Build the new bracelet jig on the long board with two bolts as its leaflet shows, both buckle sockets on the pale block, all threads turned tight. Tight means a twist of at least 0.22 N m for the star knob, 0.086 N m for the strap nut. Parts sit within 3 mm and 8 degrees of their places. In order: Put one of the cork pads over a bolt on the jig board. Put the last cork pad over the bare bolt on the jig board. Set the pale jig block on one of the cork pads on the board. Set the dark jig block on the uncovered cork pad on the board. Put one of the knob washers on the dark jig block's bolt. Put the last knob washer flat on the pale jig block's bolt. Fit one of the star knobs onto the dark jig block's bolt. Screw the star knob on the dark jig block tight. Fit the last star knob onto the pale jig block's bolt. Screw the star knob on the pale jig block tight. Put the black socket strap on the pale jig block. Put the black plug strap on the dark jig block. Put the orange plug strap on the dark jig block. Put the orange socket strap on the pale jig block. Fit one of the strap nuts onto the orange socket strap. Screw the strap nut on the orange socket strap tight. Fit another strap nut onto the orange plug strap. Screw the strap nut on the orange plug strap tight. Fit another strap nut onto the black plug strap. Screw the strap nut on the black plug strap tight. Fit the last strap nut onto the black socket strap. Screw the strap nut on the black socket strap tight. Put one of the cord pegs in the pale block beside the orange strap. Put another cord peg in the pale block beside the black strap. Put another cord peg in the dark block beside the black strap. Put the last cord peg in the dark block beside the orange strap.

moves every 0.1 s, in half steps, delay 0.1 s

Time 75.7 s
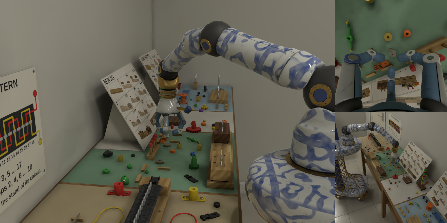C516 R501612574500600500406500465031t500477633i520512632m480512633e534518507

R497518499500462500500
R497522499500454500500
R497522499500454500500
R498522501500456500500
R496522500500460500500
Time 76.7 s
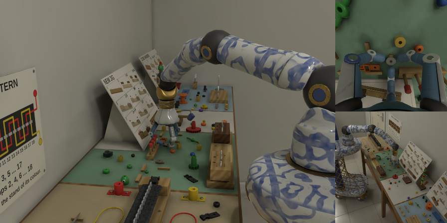C516 R500622574500600500437500422031t500477633i520512632m480512633e535523509

hold
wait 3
Rt500505500i496498500m504498500
hold
Ri496498500m504498500
Rt500504500i496498500m504497500
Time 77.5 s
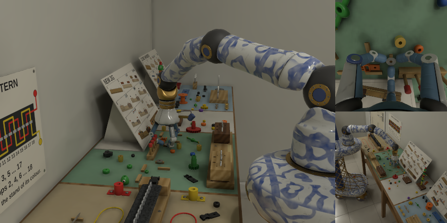C516 R500621574500600500437500422023t500481633i517510633m482510633e535523509

Ri496498500m500500499
Rt500504500i496497500m500500499
Rt500504500i496497500
Rt500499500i500499500m501499500
Rt500501498i497498497m505497497
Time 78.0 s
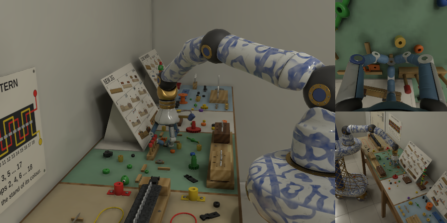C516 R500621574500600500437500422018t500485633i513508633m482510633e535523509

Rt500502497i496497496m506497496
Rt500502498i497499498m505497497
Rt500502499i497498499m505497498
hold
hold
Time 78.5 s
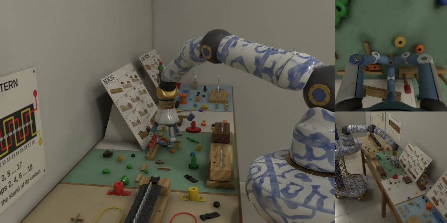C516 R500621574500600500437500422016t500485632i512507632m483509633e535523509

R501484502i497498498m506497497
R503464501
R504442500500506500500i498499498m504498497e498466487
R512430503500516500500t500501499i498499499m503499498
R534444506499540498500m504498498
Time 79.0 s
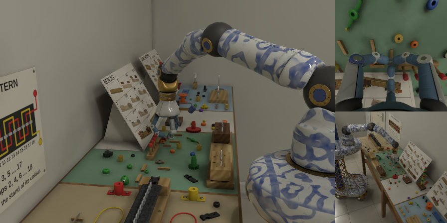C516 R501610574499600500432500426016t500485632i512507632m484509632e536516507

R559468512499564498500t500502499i497499498
R567480515498576501500i497498498
R569482516498578501500m504498498
R571482515499578498500
R569482514499578498500
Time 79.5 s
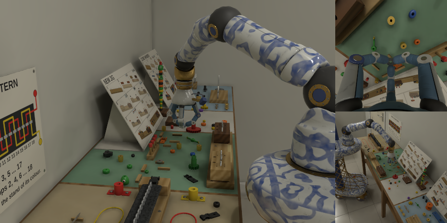C516 R519603578499600500401500487016t500485632i512507632m484509632e541507507

R569484514499578498500
R569484514499576498500e509490500
R569484514499576498500e507492501
R569482514500578500500e511492504
R569482514500578500500
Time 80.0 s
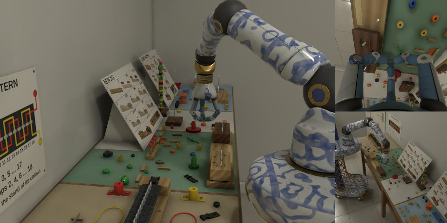C516 R538599582500600500419500559016t500485632i512507632m484509632e544503507

R569484514499576498500
R561486513499568498500
R549492510500554500500
R529506506500532500500
R512520503500514500500
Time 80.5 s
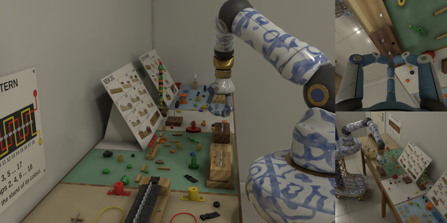C516 R553597584500600500463500593016t500485632i512507632m484509632e547503509

Rm503499499
R500506500m502499499
hold
R500500500
hold
hold
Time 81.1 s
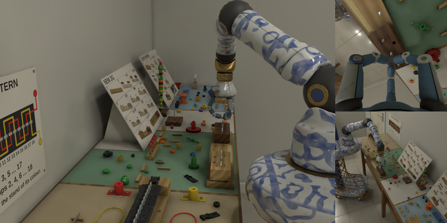C516 R553599584500600500464500593016t500485632i512507632m484509633e547504510

hold
R496514500500500496500
R494528501501500493500m503499498
R496526500502500495500i497498497
R499518498
R500514500
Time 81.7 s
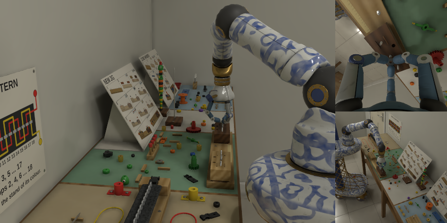C516 R552604585503600500464501593016t500485632i512507632m484509632e545507510

R500512500
R500506500
hold
Rm503498499
hold
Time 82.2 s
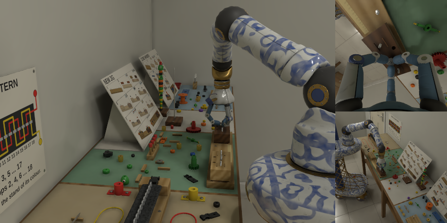C516 R552606585503600501464501593016t500485632i512507631m484509632e545508511

Rt500503498
hold
hold
R500506500
R500514500
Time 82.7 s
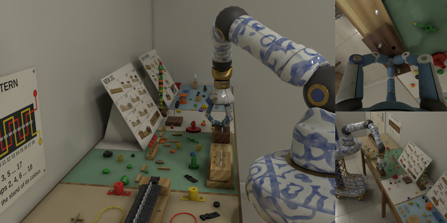C516 R552606585503600501464501593016t500485632i512507631m484509633e545509511

R500514500
R500510500
R500506500
hold
hold
